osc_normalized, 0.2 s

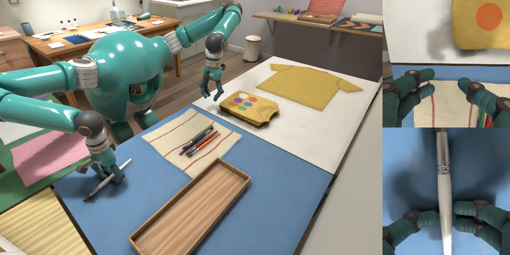R 433 -353 -1, 1 0 -100, -97 -25 -1, 17, tips 0 -17 129, 12 16 130, -12 17 130. L 419 174 92, -1 -1 -100, 100 -1 -1, 30, tips 0 24 145, 12 -23 146, -12 -23 146. Base. Camera 942 -475 576, -55 55 -63, 71 70 -1

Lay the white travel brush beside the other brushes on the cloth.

[0.000, 0.000, 0.000, 0.000, 0.000, 0.000, 0.82, 0.000, 0.007, 0.000, 0.000, -0.013, 0.001, 0.000, -0.015, -0.003, 0.000, 0.000, 0.000, 0.000, 0.000, 0.000, 0.52, 0.000, 0.000, 0.000, 0.000, 0.000, 0.000, 0.000, 0.000, 0.000, 0.000, 0.000, 0.000]
